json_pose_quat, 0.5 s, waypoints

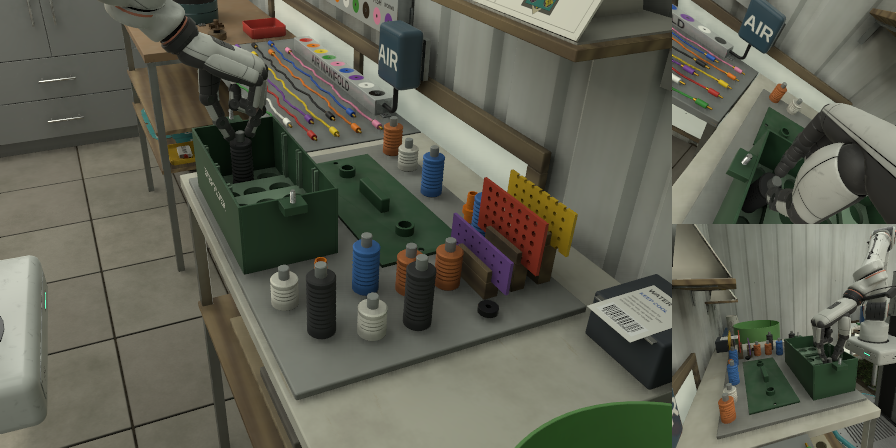R 544 334 135, 5 2 -100, 100 -5 5, 7, tips 21 45 177, 23 83 178, 9 64 89, -14 60 80, -31 59 72. Base. Camera 321 -763 612, 30 80 -52, 94 -35 0
{"arm": {"position": [0.544, 0.334, 0.135], "rotation": [0.012, 0.723, 0.690, 0.025], "gripper": 0.007, "thumb": [0.021, 0.045, 0.177], "index": [0.023, 0.083, 0.178], "middle": [0.009, 0.064, 0.089], "ring": [-0.014, 0.060, 0.080], "little": [-0.031, 0.059, 0.072]}, "base": [0.000, 0.000, 0.000]}

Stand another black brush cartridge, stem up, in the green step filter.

{"arm": {"position": [0.544, 0.291, 0.172], "rotation": [0.012, 0.687, 0.726, 0.026], "gripper": 0.025, "thumb": [0.021, 0.034, 0.177], "index": [0.021, 0.098, 0.178], "middle": [0.009, 0.062, 0.100], "ring": [-0.014, 0.057, 0.092], "little": [-0.030, 0.055, 0.082]}}
